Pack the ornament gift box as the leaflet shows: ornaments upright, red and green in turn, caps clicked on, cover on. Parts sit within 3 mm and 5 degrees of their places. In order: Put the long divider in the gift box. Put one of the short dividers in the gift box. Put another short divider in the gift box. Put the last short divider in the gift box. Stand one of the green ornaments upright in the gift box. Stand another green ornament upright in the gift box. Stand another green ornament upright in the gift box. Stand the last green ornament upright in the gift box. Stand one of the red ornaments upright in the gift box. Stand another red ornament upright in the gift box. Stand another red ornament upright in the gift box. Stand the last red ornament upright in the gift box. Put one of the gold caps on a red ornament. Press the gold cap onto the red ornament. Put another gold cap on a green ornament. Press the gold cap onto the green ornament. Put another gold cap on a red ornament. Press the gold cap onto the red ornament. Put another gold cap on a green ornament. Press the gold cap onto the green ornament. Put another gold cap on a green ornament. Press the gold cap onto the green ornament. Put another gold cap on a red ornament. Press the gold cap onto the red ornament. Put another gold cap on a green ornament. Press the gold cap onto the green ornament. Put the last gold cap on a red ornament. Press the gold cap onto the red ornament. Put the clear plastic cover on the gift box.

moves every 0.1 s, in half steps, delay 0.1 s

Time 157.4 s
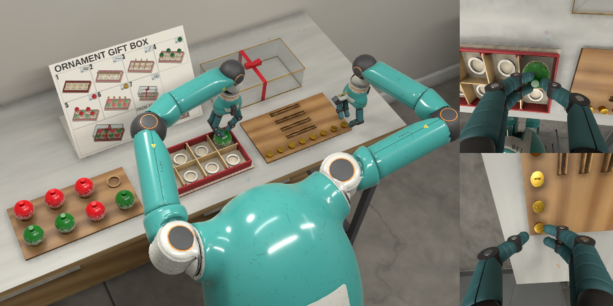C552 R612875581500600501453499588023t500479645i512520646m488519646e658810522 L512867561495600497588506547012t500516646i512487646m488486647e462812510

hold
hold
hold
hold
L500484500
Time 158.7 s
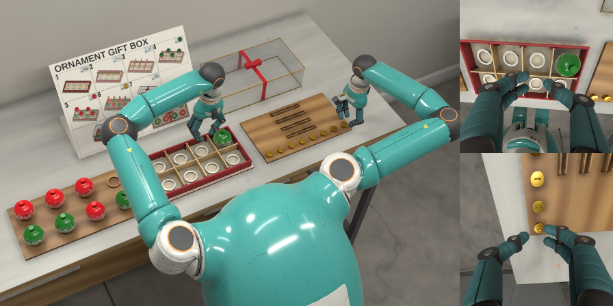C552 R612875581500600501453499588023t500479645i512520646m488519646e658810522 L496858547495600498588505547022t500520646i512481647m488480647e442806500

L420500430
L419502431499500497500
L419502431
L420504430
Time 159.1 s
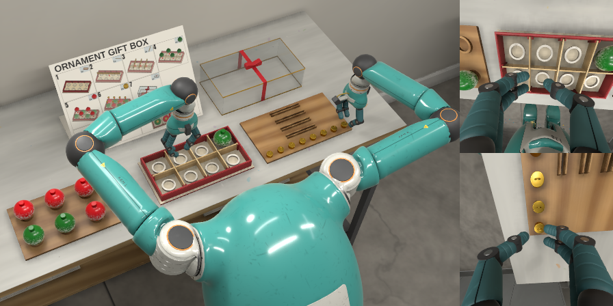C552 R612875581499600501453499588023t500479645i512520646m488519646e658810522 L478858532496600499588504547022t500520646i512481647m488480647e424806485

L420504430e444498409
L419502431500500500500e450492398
L419502431e458496396
L420502432
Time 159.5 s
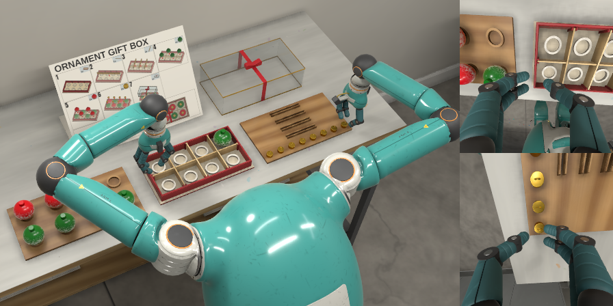C552 R612875582499600501453499588023t500479645i512520646m488519646e658810522 L458859515497600499588503547022t500520646i512481647m488480647e409806458

L426500435
L442500451
L461502468500500500500
L482500483
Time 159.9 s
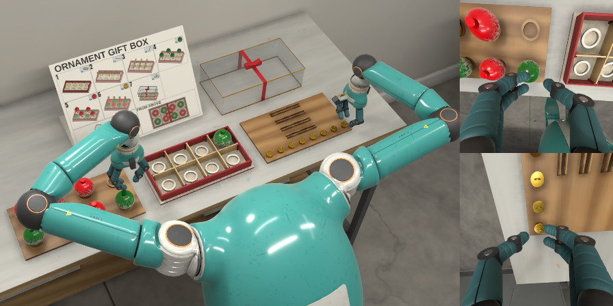C552 R612875581500600501453499588023t500479645i512520646m488519646e658810522 L445859503497600499588503547022t500520646i512481647m488480647e405807443

hold
hold
hold
L500514500
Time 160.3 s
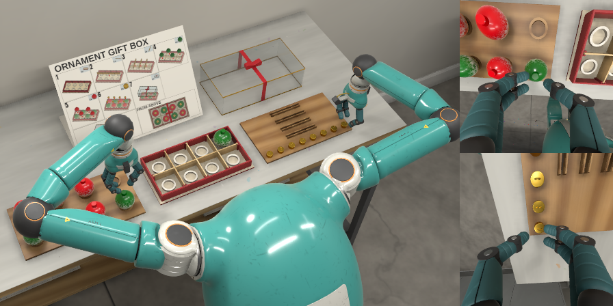C552 R612875582500600501453499588023t500479645i512520646m488519646e658810522 L443859501497600500588503547022t500520646i512481647m488480647e405807439

L501526498
L501530498498500499500
L501528498t500496500i500504500m500504500
L500522500t500495500i500505500m500505500
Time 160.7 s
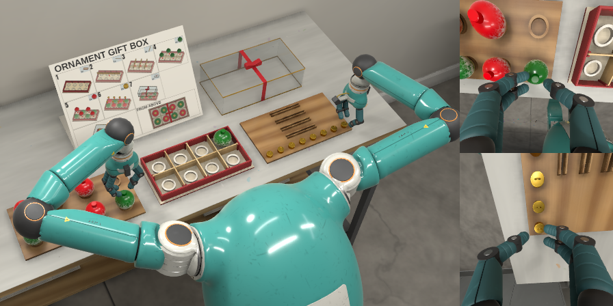C552 R612875581500600501453499588023t500479645i512520646m488519646e658810522 L443863501497600499588503547022t500520646i512481647m488480647e404808439

L500516500t500495500m500505500
Lt500495500i500505500m500505500
Lt500495500i500505500m500505500
Lt500495500i500505500m500505500
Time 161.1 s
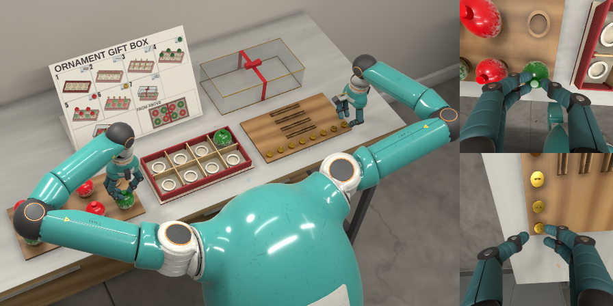C552 R612875581500600501453499588023t500479645i512520646m488519646e658810522 L443867501497600499588503547011t500514646i512486647m488486647e404809440

Lt500499500i500505500m500506500
Lt500501500i500506500m500506500
Li500506499m500507499
Li500507499m500508499
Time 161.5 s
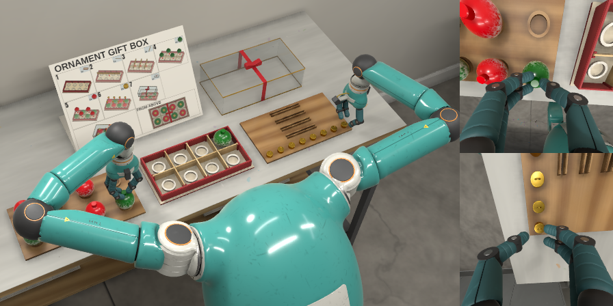C552 R612875581500600501453499588023t500479645i512520646m488519646e658810522 L443866501497600499588504547008t500514646i512489648m488489648e404809439

L502504501t500495498i500503499m500503499
Lt500491497i500505498m500505498
Lt500487495i500506497m500508496
L502502501i500508496
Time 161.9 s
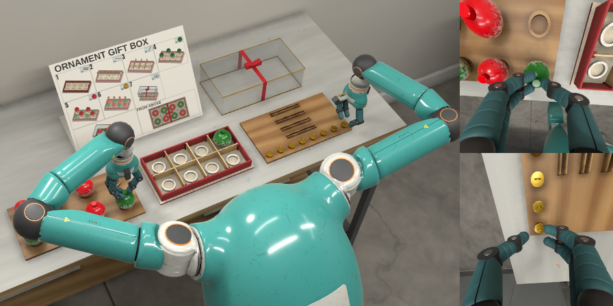C552 R612875581500600501453499588023t500479645i512520646m488519646e658810522 L443866501497600499588504547006t500514646i512491647m488490648e404809440

L504488502t500490496m500510496
L509470505i500509496
L531460519m500508497
L557460533i500508497e514482567
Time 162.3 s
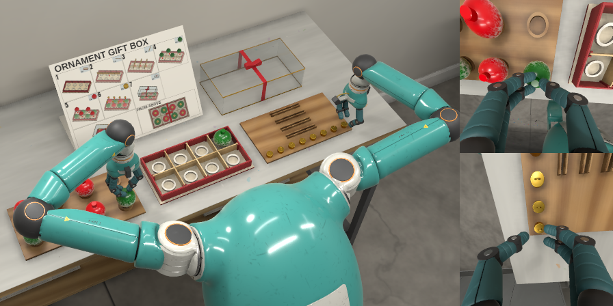C552 R612875581500600501453499588023t500479645i512520646m488519646e658810522 L444862502497600499588503547004t500512646i512491647m488492647e405808443

L576470545
L586480551
L590488553
L592492554
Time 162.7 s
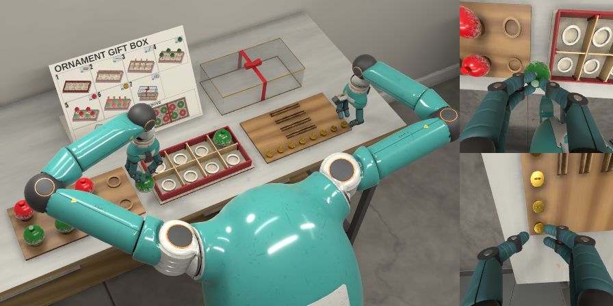C552 R612875582500600501453499588023t500479645i512520646m488519646e658810522 L459857510497600499588503547004t500512646i512491647m488492647e409806458

L592496554e554488595
R500500500 L592498552
L592500552
L592502554
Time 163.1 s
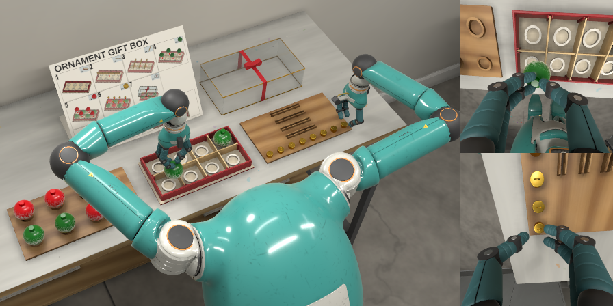C552 R612875582500600501453499588023t500479645i512520646m488519646e658810522 L482855523497600498588503547004t500512646i512491647m488492647e424804485

L590504553502500501500
L585508548
L564512537
L540514523
